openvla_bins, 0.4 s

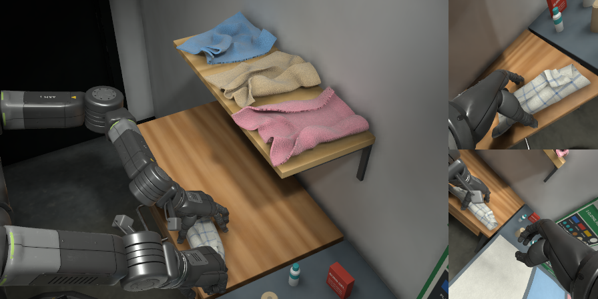R -45 254 909, 1 73 68, 80 -41 44, 20, tips 15 29 124, 24 64 125, 6 65 125, -10 40 66, -21 39 60. L -53 202 1204, 1 74 68, -93 25 -27, 96, tips 15 9 124, 24 -103 125, 6 -103 125, -10 -40 66, -21 -39 59. Base. Camera 1771, -1 -73 -68

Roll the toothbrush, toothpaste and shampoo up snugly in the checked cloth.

128 128 128 128 128 128 54 128 128 128 128 128 128 128 128 128 128 128 128 128 128 128 127 132 132 128 128 128 255 128 128 128 128 128 128 128 128 128 128 128 128 128 128 128 128 128 128
